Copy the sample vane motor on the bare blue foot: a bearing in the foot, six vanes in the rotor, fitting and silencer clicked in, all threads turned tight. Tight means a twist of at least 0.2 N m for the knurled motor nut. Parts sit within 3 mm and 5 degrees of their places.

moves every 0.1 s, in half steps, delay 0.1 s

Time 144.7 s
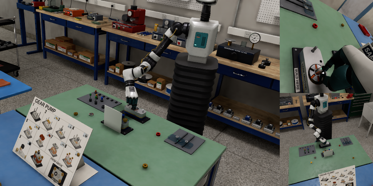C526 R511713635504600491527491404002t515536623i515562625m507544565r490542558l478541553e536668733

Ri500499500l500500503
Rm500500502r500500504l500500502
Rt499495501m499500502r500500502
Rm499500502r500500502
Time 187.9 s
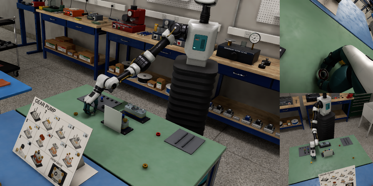C526 R443724628500600500429500430025t515523625i524563626m506564625r491540560l479541555e521655694

hold
R503494500r499501498l499500498
hold
hold
R510466503500498500500r500501499l500501499
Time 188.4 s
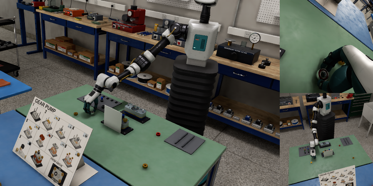C526 R443723628500600500429500430025t515523625i524563626m506564625r490541557l478541552e521655694

R518438504500494500500
R535418506498492501500
R553418510500492500500r500502499
R578422511499490498500
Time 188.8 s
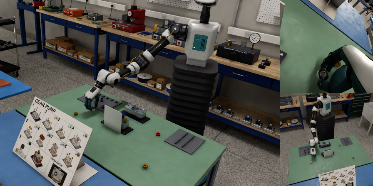C526 R446715628499600500431499428025t515523624i524563626m506564625r490541556l478542551e520657703

R601428511499488498500
R622438513499488498500
R638448516499488498500
R646460518499486498500
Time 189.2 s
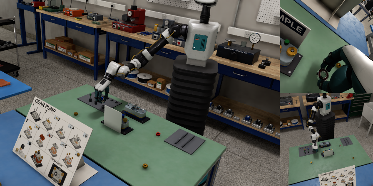C526 R463701631499600499436498423025t515523624i524563626m506564625r490543556l478542551e519659720

R649474518500486497500
R650486517500486497500
R646496515500486497500
R635506513499488498500
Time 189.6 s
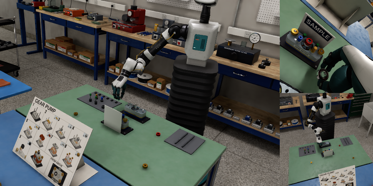C526 R491696634499600498443498418025t515523624i524563626m506564625r490543556l478542551e524664732

R614516512500490500500
R584530509502492499500
R545540503502494499500
R517542500
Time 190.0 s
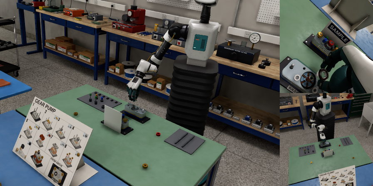C526 R513698637499600498449498414025t515523624i524563626m506564625r490543556l478542551e543675733

R504526499
R502510499
hold
hold
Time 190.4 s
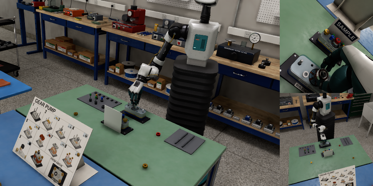C526 R515704637500600498450498414025t515523624i524563626m506564625r490543556l478542551e548677733

hold
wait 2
R499498496
hold
hold
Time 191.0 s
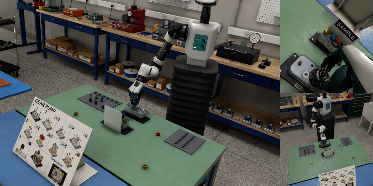C526 R514704636500600498450498414025t515523624i524563626m506564625r490543556l478542551e548677733

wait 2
R502498499498500501500
R502500499
R502506499
R502508499
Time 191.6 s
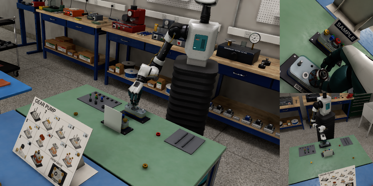C526 R514705636500600497450498414025t515523624i524563626m506564625r490543556l478542551e548677733

R502510499
R502508499
R503510500
R503510500
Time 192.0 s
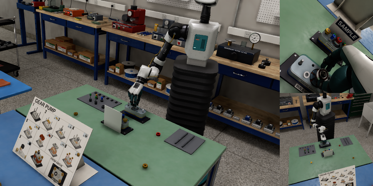C526 R514707636500600497450498414025t515523624i524563626m506564625r490543556l478542551e549677733

R502510499
R502508499
R502508499
R503510500
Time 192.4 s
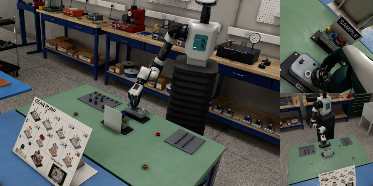C526 R514709636500600497450497414025t515523624i524563626m506564625r490543556l478542551e550678733

R502510499
R502510499
Rt501512498i499492497
R502498499
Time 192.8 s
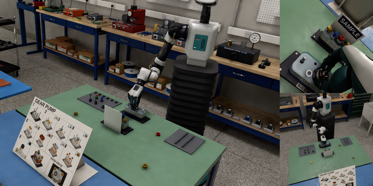C526 R514711636500600497450497414025t515523625i524563626m506563624r490543556l478542551e551678733

hold
hold
hold
R503498500
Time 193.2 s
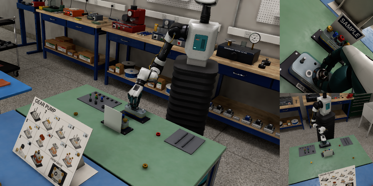C526 R514711636500600497450497414025t515522625i524562625m506563625r490543556l478542551e551678733

hold
hold
R502500499
R502504499
R503506500
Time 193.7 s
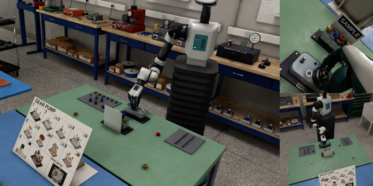C526 R514711636500600497450497414025t515522625i524562625m506563625r490543556l478542551e551678733

R503504500
R503504500500500500500
hold
hold
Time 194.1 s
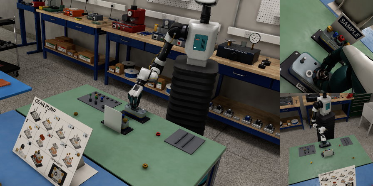C526 R514711636499600497450497414025t515522625i524562625m506562624r490543556l478542551e551678734

Rt501508499i499496499m500498500
R503502500t500501500i500499500m500499500
Rt500498500i500502500m500502500
Rt500496500i500504500m500504500
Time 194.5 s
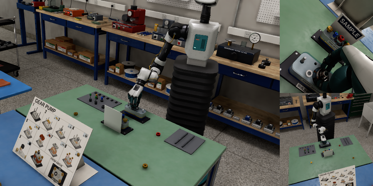C526 R514711636499600496450496414027t515521625i525563625m506563624r490543556l478542551e551678734

Rt500493500i500511500m500510501r500499501l500499501
Rt500494499i500511500m500513501r500499502
R502500499t500497499m500514502r500498506l501498505
Rt500505500i499500500m500503501r500499504l501499503
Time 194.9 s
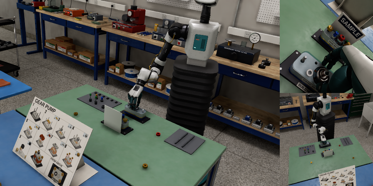C526 R514712636500600497450497414043t515515625i525573625m506573625r490542557l478541552e551678734

R502476499t500507500m500497500r500497504l501499503
R502448499m500495500r500499505l501499504
R502414499
R503394498l500500504
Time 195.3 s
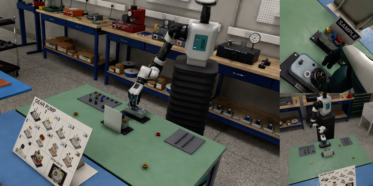C526 R514706636500600497450497414036t515521624i524572625m506573625r490540563l479539557e550677734

R522402469501486502500r500500502l500500501
R550428430503466500500r500500501l500500501
R575466396503450500500
R585490381502446499500
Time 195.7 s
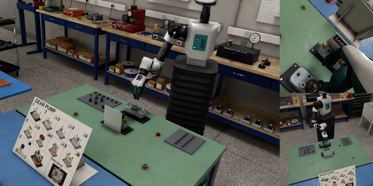C526 R519690629500600497462497408035t515522624i524572625m506572625r490540566l479539559e547677724

R588510378502444499500
R585524381502444499500
R581542389501444502500
R576556395501446502500
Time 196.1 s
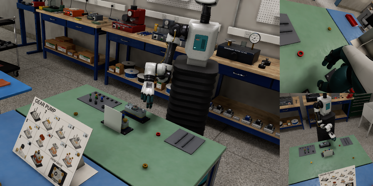C526 R536693606501600499498499400035t515522624i524572625m506572625r490540566l479539560e563678698

R569574408500448500500
R557586422498450501500
R541592444498456501500
R525586466498464501500
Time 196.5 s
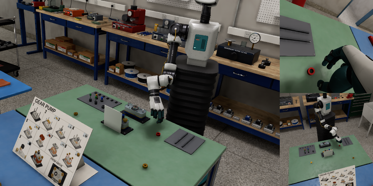C526 R548707588500600500532500405035t515522624i524572625m506572625r490540566l479539560e569673683

R514574485498472501500
R505560496498480501500
R501538502498488501500
hold
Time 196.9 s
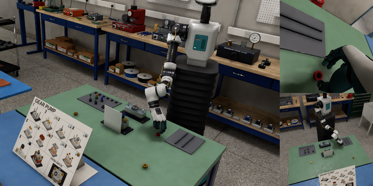C526 R551721585500600500549500413035t515522624i524572625m506572625r490540566l479539560e568669677

R501502502
hold
hold
hold
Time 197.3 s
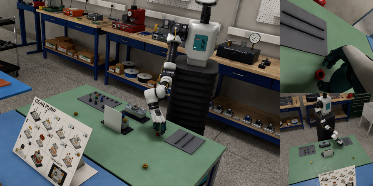C526 R551723585500600500550500413035t515522624i524572625m506572625r490540566l479539560e567669677

hold
R502496503
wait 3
R501502502
R501508502
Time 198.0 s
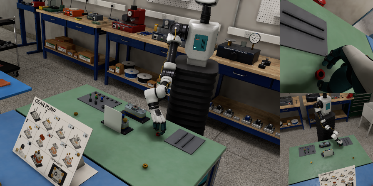C526 R551723585500600500550500413035t515522624i524572625m506572625r490540566l479539560e567669677

R501516502
R501518502
R501514502
R503508500500500500500
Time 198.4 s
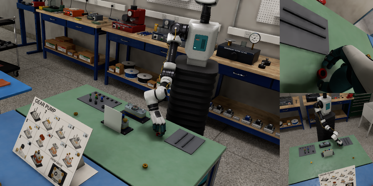C526 R551726585500600500550500413035t515522624i524572625m506572625r490540566l479539560e567669677

hold
hold
hold
Rt500505500i500495500m500495500
hold
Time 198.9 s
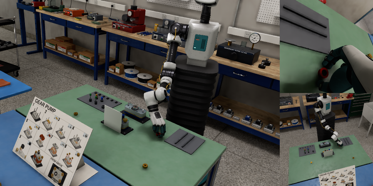C526 R550727585500600500550500413035t515521624i524572625m506572625r490540566l479539560e567669677

Ri500495500m500495500
Rt500505500i500495500m500495500
Rt500505500i500495500m500495500
Rt500505500i500495500m500495500
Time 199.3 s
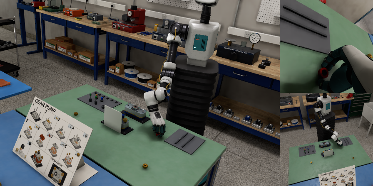C526 R550727585500600500550500413026t515525625i524566625m506566625r490540566l479539560e567669677

Rt500506500i500495500m500495500
Rt500501500i500500499m500497500
Rt501508498i499498499m500498499r500500499
Rt501513496i499495498m500496497r500500497l501501498
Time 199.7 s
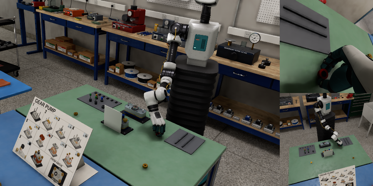C526 R551727585500600500550500413021t515526625i524563625m506562626r490540566l479539560e567669677

Rt502518495i499493498m500494497
Rt501515496r500500497l501500497
R502494503t501515496i499492498m500493497r500500497l500500497
R502486503r500500497
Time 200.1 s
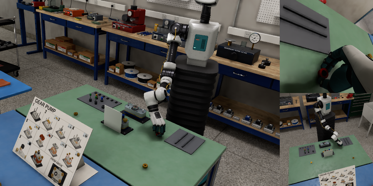C526 R551727585500600500550500413019t515528624i524563625m506562625r490540563l479539557e567669677

R501478502r500500497l500500498
R502472499r500500497l500501498
R503476500t501510497i499495498m499495498l500501498
Rr500501498l500501498
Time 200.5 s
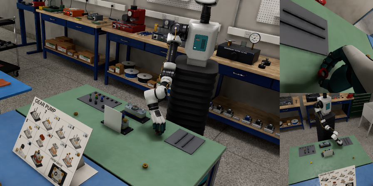C526 R551724585500600500550500413019t515528624i524562625m507562625r490540559l479540554e567669677

Rr500501498l500501498
Rl500501498
hold
R501492502t501511498r499501499l500501499
R499472506
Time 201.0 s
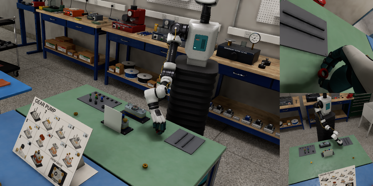C526 R551723585500600500550500413019t515528624i524562625m506562625r491541557l478541551e567669677

R494446512
R483422528r500502499
R471414544
R455416569500500497500t501512497i499494499
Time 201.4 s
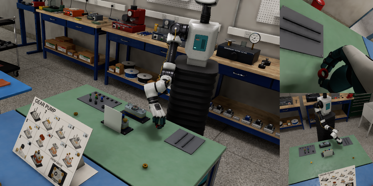C526 R548712588500600500550500413019t515528625i524562625m506562625r490542556l478542551e566670679

R441426587t501514496i499493498m500494498
R430440603t501515496i498492498
R426454608
R424468612m500493497
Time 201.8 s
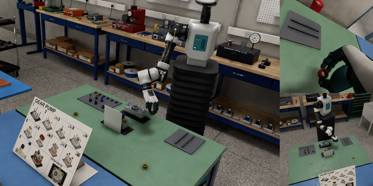C526 R537699605501600499550499413019t515528624i524562625m506562625r490543556l478542551e555674692

R424478615500500497500
R426490611
R433500603
R445512584
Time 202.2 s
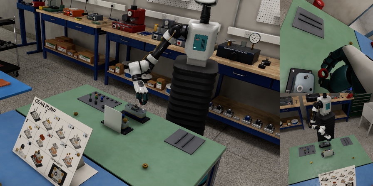C526 R522696626501600499550499413019t515528624i523562625m506562625r490543556l478542551e530669717

R460522563
R478534534t502510497i499494498m500495498
R492540513
R500528500
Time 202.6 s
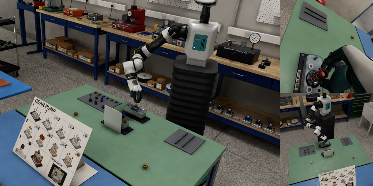C526 R515702637502600499549498413019t515528624i523562625m506562625r490543556l478542551e517656734

R502512499
hold
hold
hold
hold
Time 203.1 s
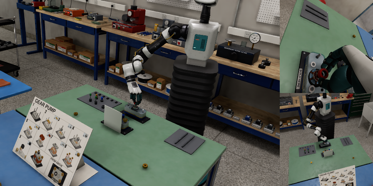C526 R514704637502600499549498413019t515528624i523562625m506562625r490543556l478542551e519658734

R502500499
R502502499499500498500
R502506499
R502508499t500511498
R502508499
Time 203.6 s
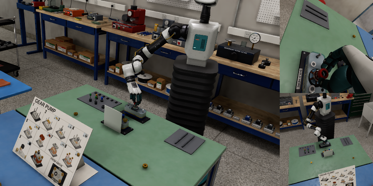C526 R514705637503600499550498413019t515528624i523562625m506562625r490543556l478542551e519658734

R502508499
R503508500
R503512500t501512497
R502510499
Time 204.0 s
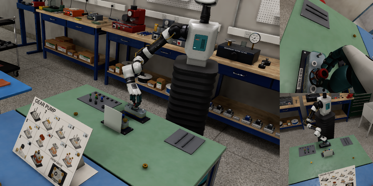C526 R515707637503600499549497413019t514528625i523562625m506562625r490543556l478542551e520659734

R502508499t501511498i500495499
R503506500
R503506500t501511497
hold
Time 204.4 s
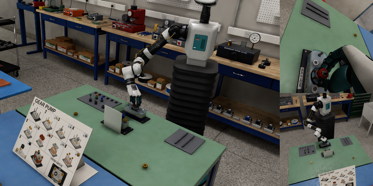C526 R514709637503600499549498413019t514528625i524562625m506562625r490543556l478542551e521661733

Rt502512497i499494498
R502498499t502514496i498493498m500494498
hold
hold
Ri499492498
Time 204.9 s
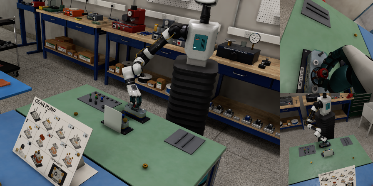C526 R515709637503600499549498413019t514528624i524562625m506562625r490543556l478542551e521661733

hold
hold
R501498502t501508498i499495498m500496498
R501496502t500501500i500499500m500499500
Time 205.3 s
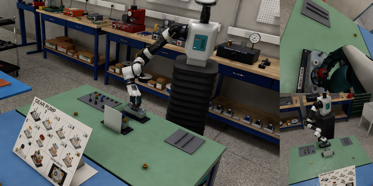C526 R515709637503600499549498413019t515528624i524562626m506562625r490543556l478542551e521661733

Rt500498500i500502500m500502500
Rt500496500i500504500m500504500
Rt500493500i500508500m500508500r500499501l500499501
Rt501495500i499508500m500508500r500499502l500500503
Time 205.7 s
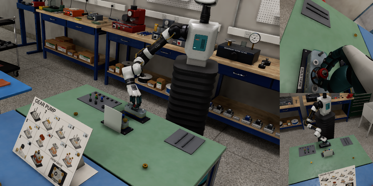C526 R514709637503600499549498413023t514526624i524565626m507564625r490543556l478542551e521660734

Rt501498500i499505500m500505500r500498506l500499504
R503496498i500501500r500499504l501498506
R503474498t500501500r500497504
R503450498i500499500r500498504l500499502
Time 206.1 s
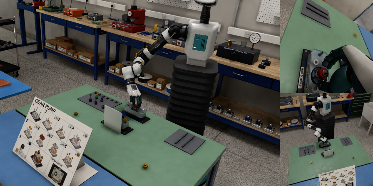C526 R514709637503600499549498413035t515522624i523572626m507572625r490541559l478541554e521661734

R502450499l500500502
R503474500
Rr500501502
hold
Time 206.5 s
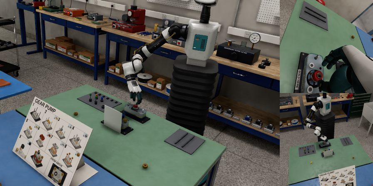C526 R514702637503600499549498413034t515522624i524571626m507571625r490539564l478540558e517656735

hold
Rl501499501
hold
hold
R500498497
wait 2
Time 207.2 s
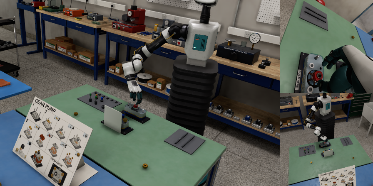C526 R514702637503600499549498413034t515522624i524571626m507571625r490540566l479539560e517656735

hold
R503496500i500501500m500499500
Rt500494501i499508501m499492496
Rt500482502i497520502m498481482
Rt500472500i496529499m499474463
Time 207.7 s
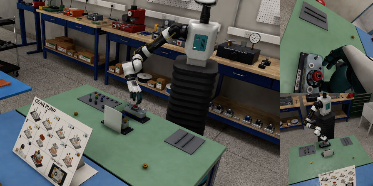C526 R514702637503600499549498413034t515522625i523573626m506569625r490540566l479539560e517656735

Rt500472497i494525497m501481456
Ri494516496m501493472
Rt500491498m501498488
Ri498502499m500500495
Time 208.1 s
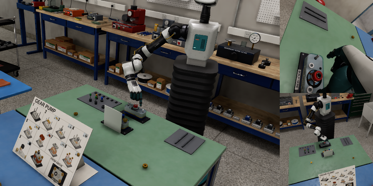C526 R514702637503600499549498413067t515492624i517604624m506544580r490540566l479539560e517656735

hold
R494494502t500515502i500491502
R474484509500502500500t500511502i500482502
R448476521501506502500t500514500
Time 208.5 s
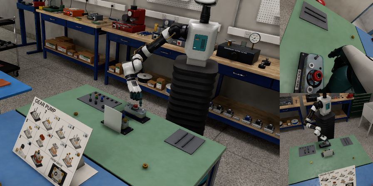C526 R514702637503600499549498413068t515491624i515604624m506544575r490540566l479539560e517656735

R422474533501508502500t500509499i500488500
R403476541501510502500t500508499i500490499
R388480547500512500500t500513500i500489500
R379486549501512502500t500513500i500488500
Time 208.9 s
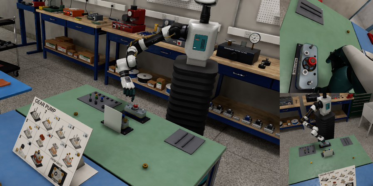C526 R501698642502600499545498411043t515506624i515585625m506544575r490540566l479539560e505639740

R375492550501514502500t500512500i500488500
R376498551501514502500t500509500i500489500
R374504552500514503500t500508500i500495500
R377510553500512503500t500508500i500496500
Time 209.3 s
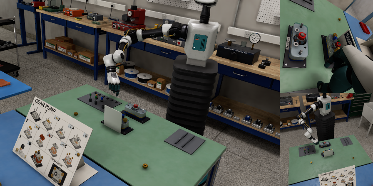C526 R476697652501600500537499407021t515520624i515570625m506544574r490540566l479539560e498620740

R385516549501512502500t500502499i500495499m500500499l500500499
R398524544501510502500t500501500i500498500m501500500l500501500
R419532536503510500500t500502499i500497499m500500499
R444538525503508500500t500500501i499501500m500500501l500500501
